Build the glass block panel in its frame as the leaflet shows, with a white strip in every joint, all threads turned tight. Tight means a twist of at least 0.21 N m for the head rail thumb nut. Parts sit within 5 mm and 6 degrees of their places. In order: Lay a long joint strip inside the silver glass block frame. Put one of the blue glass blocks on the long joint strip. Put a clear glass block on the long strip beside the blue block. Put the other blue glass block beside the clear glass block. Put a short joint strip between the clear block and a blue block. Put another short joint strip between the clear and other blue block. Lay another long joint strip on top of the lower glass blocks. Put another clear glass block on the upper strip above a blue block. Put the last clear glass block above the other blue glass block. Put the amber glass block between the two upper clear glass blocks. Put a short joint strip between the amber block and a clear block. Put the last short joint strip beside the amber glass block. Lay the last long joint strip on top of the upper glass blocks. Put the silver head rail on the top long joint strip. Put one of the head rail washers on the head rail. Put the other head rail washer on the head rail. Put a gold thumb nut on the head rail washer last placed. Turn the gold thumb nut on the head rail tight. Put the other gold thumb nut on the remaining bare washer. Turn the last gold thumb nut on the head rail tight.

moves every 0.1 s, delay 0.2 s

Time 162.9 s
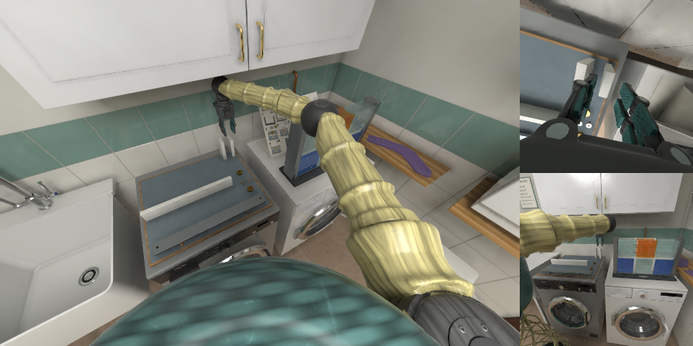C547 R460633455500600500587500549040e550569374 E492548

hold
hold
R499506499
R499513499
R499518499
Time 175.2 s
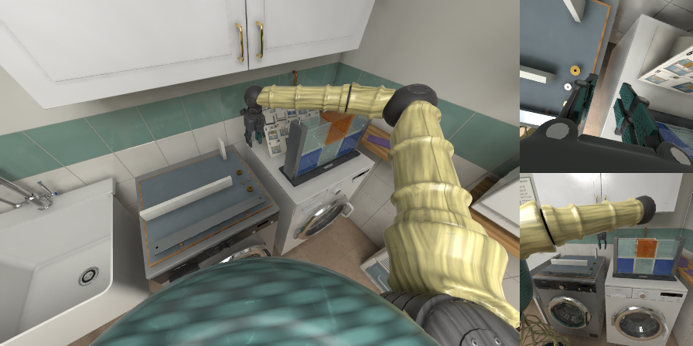C547 R491631427495599510587500549040e597557367 E492548

R450502523496500498500e438508513
R451498524497500498500e436507510
R452497525498500498500e435505506
R456498523499500498500e437504503
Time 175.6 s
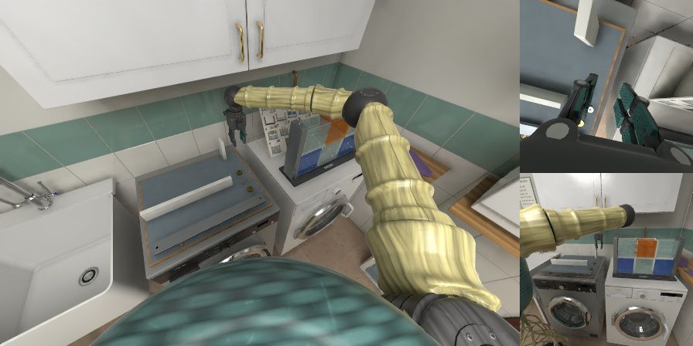C547 R469634437497600503587501549040e569561373 E492548

R462499519499500499500e446507500
R472498515e459506499
R482498511
R492498505501500500500
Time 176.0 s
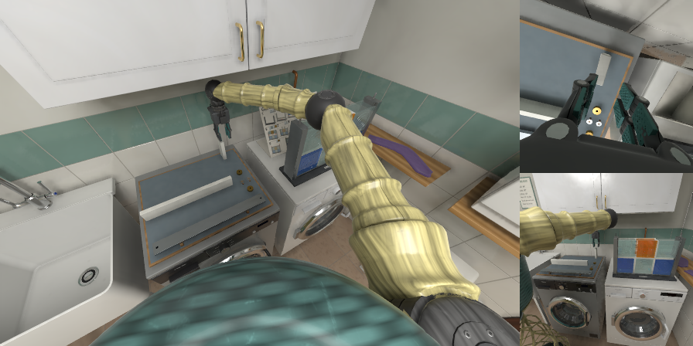C547 R451633446500600500587501549040e546564374 E492548

hold
hold
R500500500
R500501501
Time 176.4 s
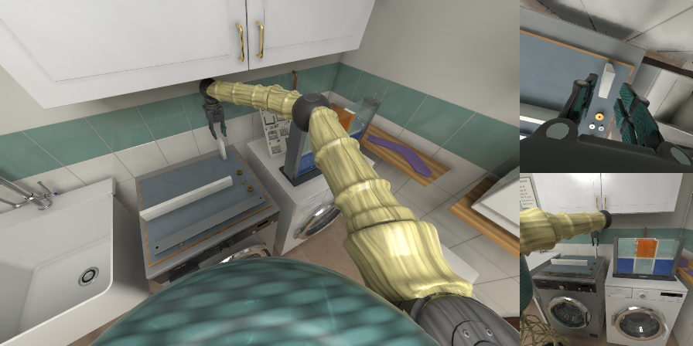C547 R448633448500600500587500549040e542564374 E492548

R500506501
R500512500
R499518500
R499520500
